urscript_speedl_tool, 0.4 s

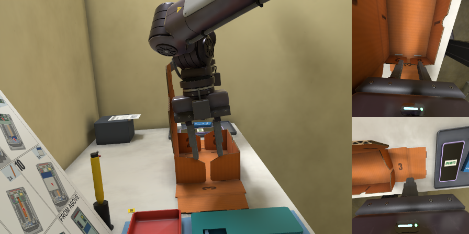R 75 181 964, 2 100 0, 4 0 100, 0. L 49 208 681, 8 100 0, 100 -8 -4, 39. Base. Camera 278, -2 19 98, 100 8 0

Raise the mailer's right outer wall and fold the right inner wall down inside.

speedl(in_tool([0.036, 0.150, 0.127, -0.01, 0.04, 0.00]), a=5) # right
rq_move(255) # right
speedl(in_tool([0.001, 0.000, 0.000, 0.00, 0.00, 0.00]), a=5) # left
rq_move(160) # left
set_base([0.000, 0.000, 0.000])
